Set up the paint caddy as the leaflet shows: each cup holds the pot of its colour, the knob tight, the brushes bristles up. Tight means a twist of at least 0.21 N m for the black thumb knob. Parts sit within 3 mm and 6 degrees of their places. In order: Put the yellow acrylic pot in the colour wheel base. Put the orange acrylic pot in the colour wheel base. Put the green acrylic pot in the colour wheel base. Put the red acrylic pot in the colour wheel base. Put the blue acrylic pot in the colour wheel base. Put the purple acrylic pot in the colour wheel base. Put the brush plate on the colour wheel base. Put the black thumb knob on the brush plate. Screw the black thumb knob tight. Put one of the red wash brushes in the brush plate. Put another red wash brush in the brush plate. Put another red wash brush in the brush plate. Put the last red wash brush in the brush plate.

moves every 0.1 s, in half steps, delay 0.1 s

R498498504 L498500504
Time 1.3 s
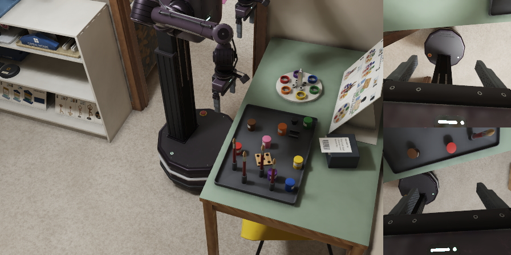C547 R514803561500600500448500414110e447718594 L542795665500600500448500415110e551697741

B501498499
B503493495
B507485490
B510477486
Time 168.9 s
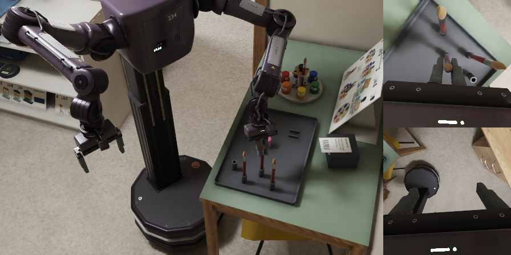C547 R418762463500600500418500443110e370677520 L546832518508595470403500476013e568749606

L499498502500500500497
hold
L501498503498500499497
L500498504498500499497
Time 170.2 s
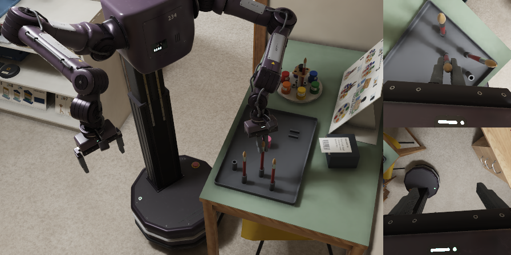C547 R418762463500600500418500443110e370677520 L546826518507595470403500476012e569747606

L508452516
L521452533
L533448551e521458548
L544446566498502499500e522450567
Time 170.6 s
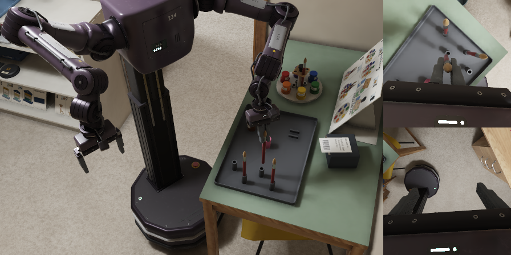C547 R418762463500600500418500443110e370677520 L548814521508595470403500476012e571743610

L550446577e517460580
L553450582e510470591
L555456586
L555468586
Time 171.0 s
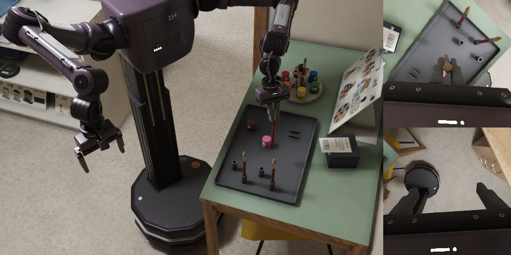C547 R418762463500600500418500443110e370677520 L559803537508595469403500476012e575733628

L557476586
L558484589
L558490591
L557494593498500499500
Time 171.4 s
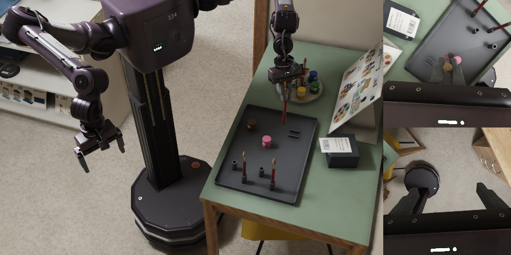C547 R418762463500600500418500443110e370676520 L571797556508595469403500477012e572729650

L557494593
L555492592
L555488592
L555486592500500500500
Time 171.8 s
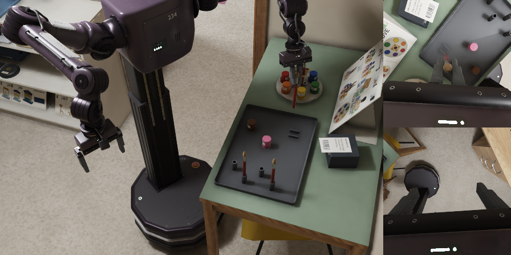C547 R419762463500600500418500443110e370676520 L584796576508595468403500477012e562724670

L553488591e459486546
L553486591e463490537
L555486592500500500500e468490530
L555486592e473490523
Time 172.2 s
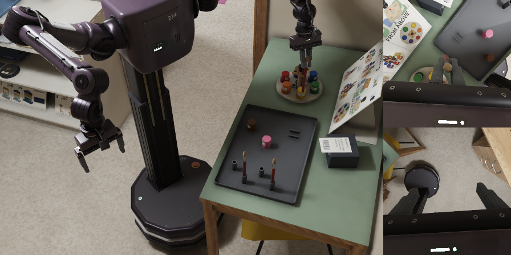C547 R419762463500600500418500443110e371677520 L597793596508594468403500477012e553720681

L552486593502502501500e479492519
L549488596e483492515
L545492594e487492510
L538502596503502499500e487492510
